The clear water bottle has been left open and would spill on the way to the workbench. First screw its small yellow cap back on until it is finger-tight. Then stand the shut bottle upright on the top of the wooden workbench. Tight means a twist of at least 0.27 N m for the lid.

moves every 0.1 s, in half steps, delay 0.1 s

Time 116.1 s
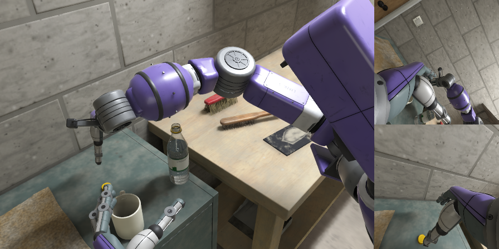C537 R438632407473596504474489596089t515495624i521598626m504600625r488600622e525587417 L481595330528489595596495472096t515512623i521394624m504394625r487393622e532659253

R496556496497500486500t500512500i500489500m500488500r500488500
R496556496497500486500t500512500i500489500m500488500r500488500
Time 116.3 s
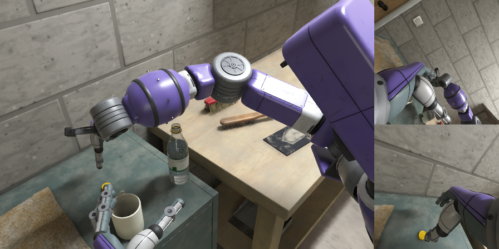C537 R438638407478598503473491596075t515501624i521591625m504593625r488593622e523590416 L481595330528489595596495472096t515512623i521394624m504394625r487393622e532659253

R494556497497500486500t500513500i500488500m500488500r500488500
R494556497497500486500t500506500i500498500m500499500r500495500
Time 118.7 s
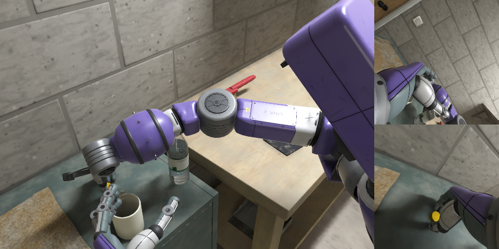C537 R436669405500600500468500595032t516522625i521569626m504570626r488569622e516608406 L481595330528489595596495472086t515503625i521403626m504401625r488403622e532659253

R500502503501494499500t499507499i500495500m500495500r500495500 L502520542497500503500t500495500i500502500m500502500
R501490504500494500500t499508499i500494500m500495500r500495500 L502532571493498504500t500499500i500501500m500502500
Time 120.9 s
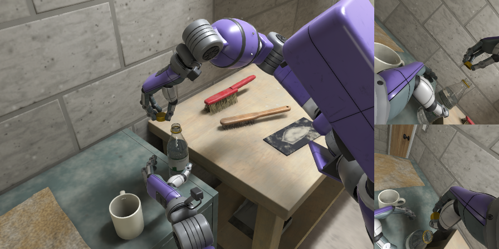C537 R481612412499600500402499521021t516528624i521562625m503565626r488557622e560593454 L486643400523511597597504476080t515501625i521406626m504406625r488405622e532672289

R523518503499494499500
R508514500 L500500500
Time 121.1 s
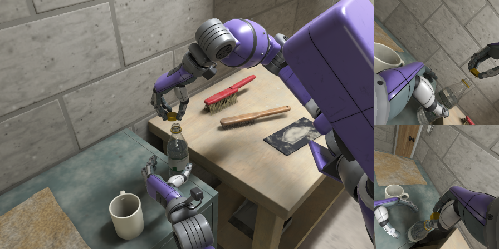C537 R488614413499600500401499515021t516528624i521562625m503565626r488557622e565595456 L486643400523511597597504476080t515501625i521406626m504406625r488405622e532672289

R503506500
hold
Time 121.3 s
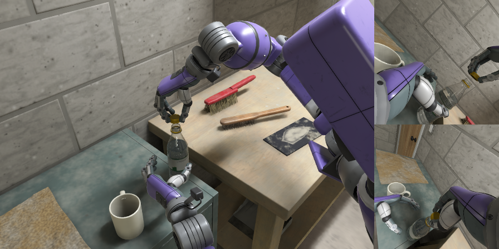C537 R490615413499600500401499514021t516528624i521562625m503565626r488557622e566596457 L486643400523511597597504476080t515501625i521406626m504406625r488405622e532672289

Rt499515496m501493497
hold
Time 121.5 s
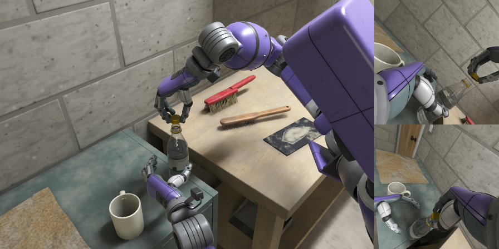C537 R490616413500600500401500514021t516528624i521562625m503565626r488557622e566596457 L486643400523511597597504476080t515501625i521406626m504406625r488405622e532672289

hold
R500506500 L503500511t500496500i500504500m500504500r500504500
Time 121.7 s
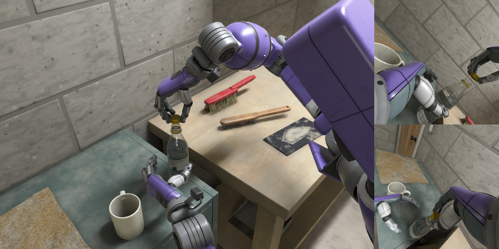C537 R490616413500600500401500514021t515528624i521562625m504565626r488557622e566596457 L486643400523511597597504476080t515501625i521406626m504406625r488405622e532672289

R500514500 L508502526
R500516500 L511504540i500504500m500504500
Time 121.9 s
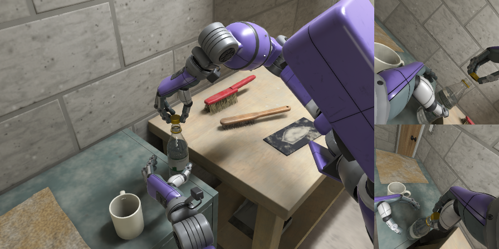C537 R490616413500600500401500514021t515528624i521562625m504565625r488557622e566596457 L486643400523511597597504476080t515501625i521406626m504406625r488405622e532672290

R500512500 L511506545t500498500i500501500m500501500
R500512500 L511506545t500493500i500504500m500502500r500501500
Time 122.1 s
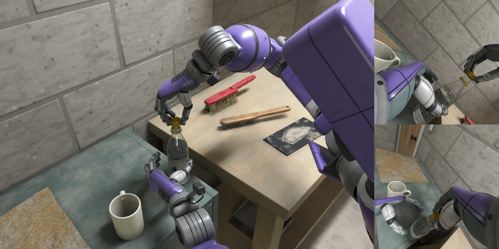C537 R490618413500600500401500515021t515528624i521562625m504565625r488557622e566597458 L487644405524510597597504476073t515497625i521409626m504409625r488409622e533673293

R500512500 L511506543t500499500i500501500m500501500e504498535
R500512500 L508504534t500494500i500504500m500503500e498494524
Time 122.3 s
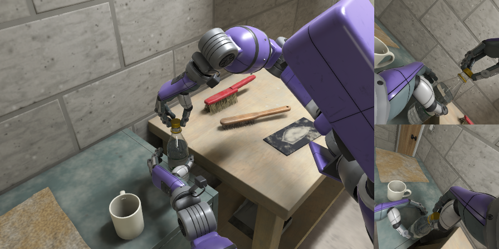C537 R490619413500600500401500515021t515528624i521562625m504565625r488557622e567598458 L488644410524511597597504476070t515495625i521410626m504410625r488409622e534673298

R500512500 L505500523t500503500i500498500m500499500e497494514
L503500511m500499500e499496507
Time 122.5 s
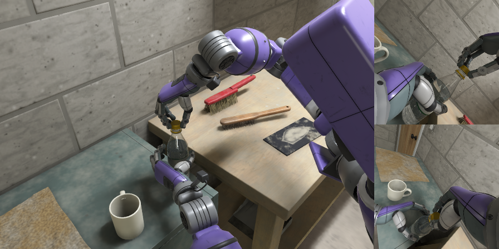C537 R490621413500600500401500515021t515528625i521562625m504565625r488557622e567598458 L489645414524511597597504476067t515493625i521412626m504411625r488410622e533672301

Rt502516496 Le499500501
hold
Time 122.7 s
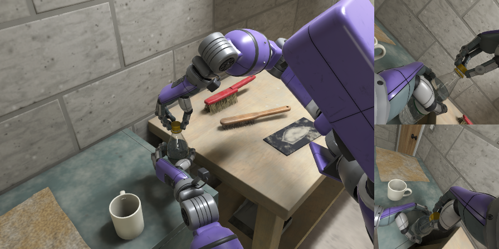C537 R490621413500600500401500514021t515528625i521562625m504565625r488557622e567598458 L490645416524510597597504476069t515494625i521411626m504410625r488410622e533672302

hold
L500500500
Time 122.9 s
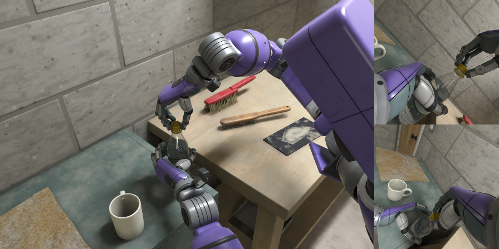C537 R490621413500600500401500514021t515528625i521562625m504565625r488557622e567599458 L490645416523511597597504476070t515496625i521410626m504410625r488410622e533672302

hold
hold
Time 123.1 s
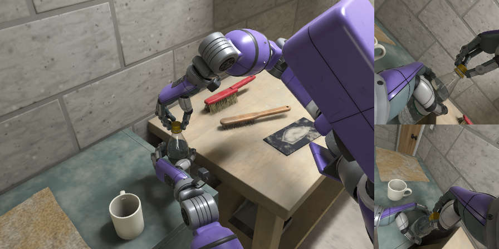C537 R490621413500600500401500514021t516528625i521562625m504564625r488557622e567599458 L490645416523511597597504476071t515496625i521410626m504410625r488410622e533672302

hold
hold
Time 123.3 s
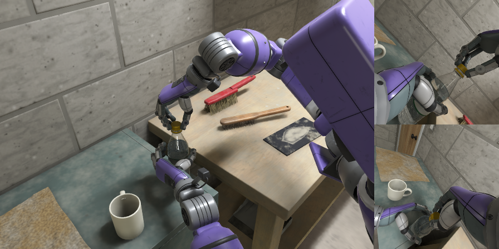C537 R490621413500600500401500514021t516528625i521562625m504564625r488557622e567599458 L490645416523511597597504476071t515496625i521410626m504410625r488410622e533672302

hold
hold
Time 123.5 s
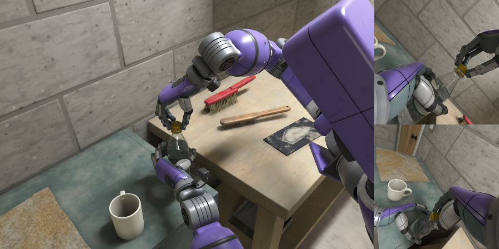C537 R490621413500600500401500514021t516528625i521562625m504564625r488557622e567599458 L490645416523511597597504476071t515496625i521410626m504410625r488410622e533672302

hold
hold
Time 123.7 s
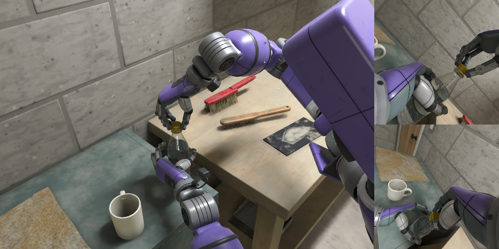C537 R490621413500600500401500514021t516528625i521562625m504564625r488557622e567599458 L490645416523511597597504476071t515496625i521410626m504410625r488410622e533672302

hold
hold
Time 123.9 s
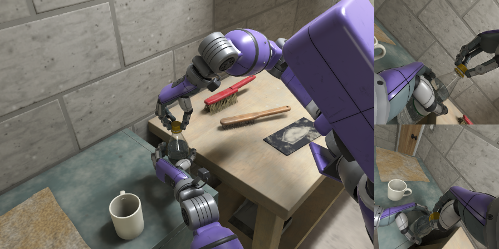C537 R490621413500600500401500514020t516528625i521562625m504564625r488557622e567599458 L490645416523511597597504476071t515496625i521410626m504410625r488410622e533672302

hold
hold
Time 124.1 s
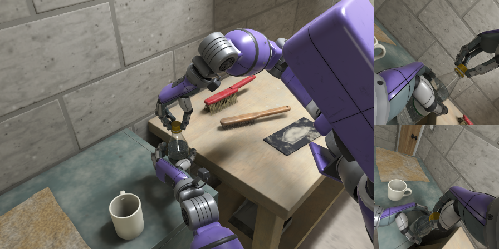C537 R490621413500600500401500514020t516528625i521562625m504564625r488557622e567599458 L490645416523511597597504476071t515496625i521410626m504410625r488410622e533672302

hold
hold
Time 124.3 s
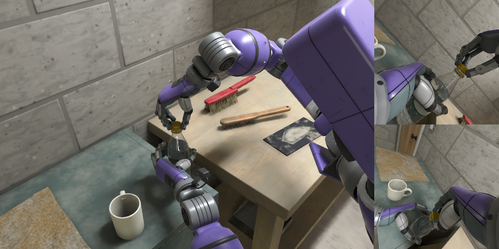C537 R490621413500600500401500514020t516528625i521562625m504564625r488557622e567599458 L490645416523511597597504476071t515496625i521410626m504410625r488410622e533672302

hold
hold
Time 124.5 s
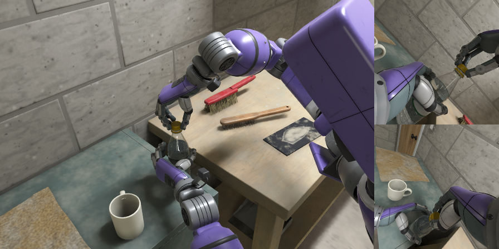C537 R490621413500600500401500514020t516528625i521562625m504564625r488557622e567599458 L490645416523511597597504476071t515496625i521410626m504410625r488410622e533672302

hold
hold
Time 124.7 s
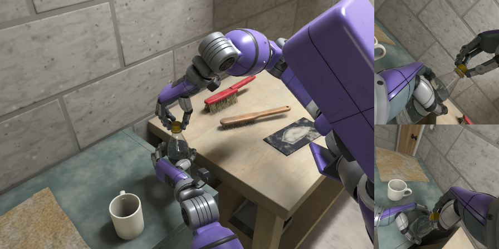C537 R490621413500600500401500514020t516528625i521562625m504564625r488557622e567599458 L490645416523511597597504476071t515496625i521410626m504410625r488410622e533672302

hold
Rt500516496
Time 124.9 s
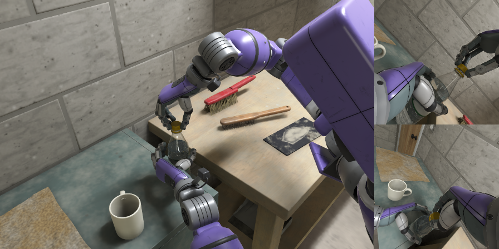C537 R490621413500600500401500514020t516528625i521562625m504565625r488557622e567599458 L490645416523511597597504476071t515496625i521410626m504410625r488410622e533672302

hold
hold
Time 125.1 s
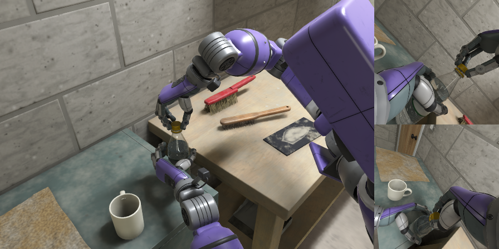C537 R490621413500600500401500514020t516528625i521562625m504565625r488557622e567599458 L490645416523511597597504476071t515496625i521410626m504410625r488410622e533672302

hold
hold
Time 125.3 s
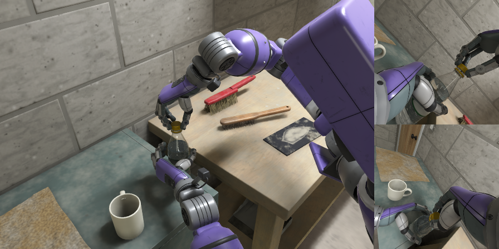C537 R490621413500600500401500514020t515528625i521562625m504565625r488557622e567599458 L490645416523511597597504476071t515496625i521410626m504410625r488410622e533672302

hold
hold
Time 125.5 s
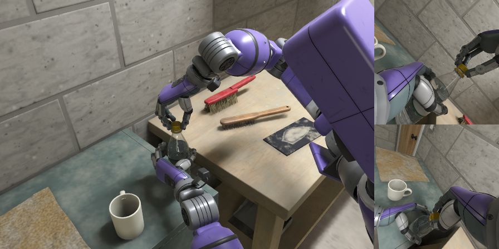C537 R490621413500600500401500514020t515528625i521562625m504565625r488557622e567599458 L490645416523511597597504476071t515496625i521410626m504410625r488410622e533672302

hold
hold
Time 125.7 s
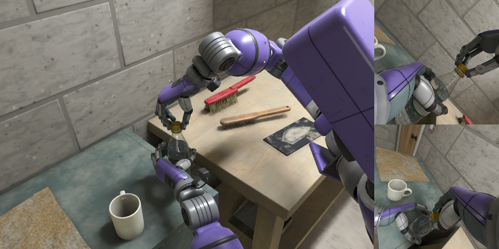C537 R490621413500600500401500514020t515528625i521562625m504565625r488557622e567599458 L490645416523511597597504476071t515496625i521410626m504410625r488410622e533672302

hold
hold
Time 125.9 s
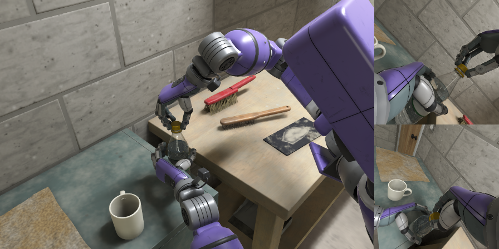C537 R490621413500600500401500514020t515528625i521562625m504565625r488557622e567599458 L490645416523511597597504476071t515496625i521410626m504410625r488410622e533672302

hold
hold
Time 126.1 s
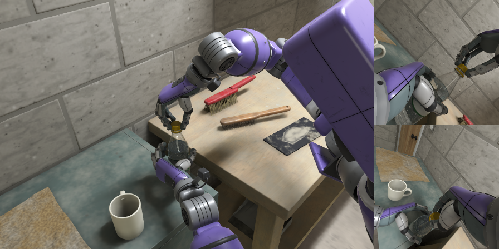C537 R490621413500600500401500514020t515528625i521562625m504565625r488557622e567599458 L490645416523511597597504476071t515496625i521410626m504410625r488410622e533672302

hold
hold
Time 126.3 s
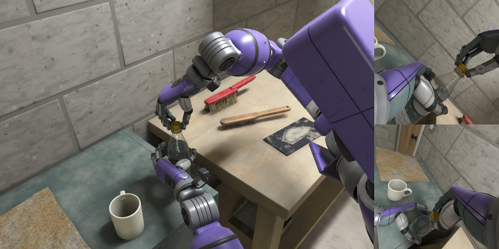C537 R490621413500600500401500514020t515528625i521562625m504565625r488557622e567599458 L490645416523511597597504476071t515496625i521410626m504410625r488410622e533672302

hold
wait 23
R501504496t501521494i499488496m501491497 L500500494t500497500i500504500m500505500r500505500
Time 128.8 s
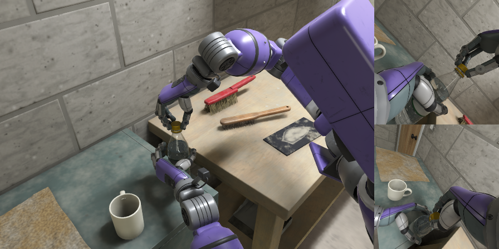C537 R490621413500600500401500514020t515528625i521562625m504565625r488557622e567599458 L490645416523511597597504476071t515496625i521410626m504410625r488410622e533672302

R502504490t501522493 L500500489
R502504487501504499500 L502500487i500504500m500505500r500505500
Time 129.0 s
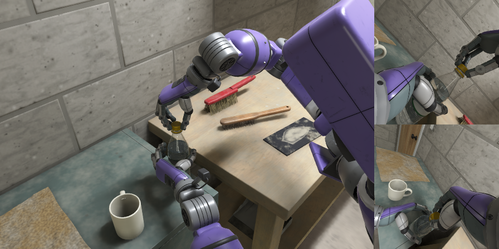C537 R490621413500600500401500514020t515528625i521562625m504565625r488557622e567599458 L490645415523511597597504476068t515495625i521412626m504412625r488412622e533672301

R502502490500508500500m500491496 L502502490t500497500i500504500m500505500r500505500
R501502496500512500500 Lt500497500i500504500m500505500r500505500
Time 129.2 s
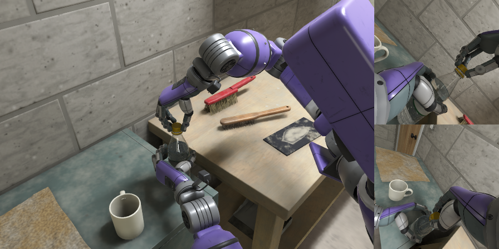C537 R490621411500600500401500516020t515528625i521562625m504565625r488557622e566598458 L490645414523511597597504476063t515493625i521414626m504415625r488415622e533672300

R500502500500518500500 L501500499i500505500m500505500r500505500
R499502501500526500500 Lt500497500i500505500m500505500r500505500
